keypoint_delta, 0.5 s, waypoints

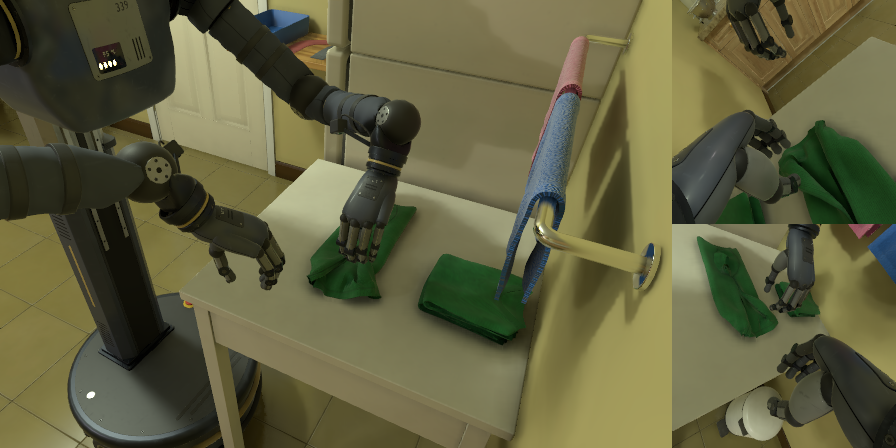R -116 494 510, 0 100 -1, 98 0 20, 34, tips 15 22 124, 21 71 125, 4 71 125, -12 71 122, -28 74 109. L 56 531 628, 2 100 4, 47 -5 88, 36, tips 15 -21 124, 21 -72 125, 4 -72 125, -12 -73 122, -27 -75 110. Base. Camera 1422, 2 61 79, 100 -4 0

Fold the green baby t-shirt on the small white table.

R500500500496500499504500501t500501500i500500500m500500500r500500500l500499500 L528486522502500503498500495t500500500i500500500m500501500r500500500l500501500
